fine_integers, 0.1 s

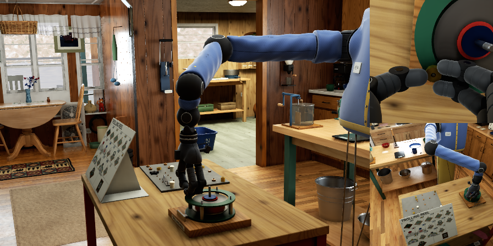R 824 67 933, 1 -3 -100, -31 95 -3, 9, tips 0 -16 158, 15 17 161, -15 13 159. Base. Camera 1013 1394 1396, -13 -98 -17, -99 14 -3
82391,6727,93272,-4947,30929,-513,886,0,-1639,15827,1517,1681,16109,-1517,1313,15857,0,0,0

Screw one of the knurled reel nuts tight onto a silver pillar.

82170,6896,93253,2144,31386,-626,0,0,-1163,15666,1517,1370,15833,-1517,1119,15722,2,5,5
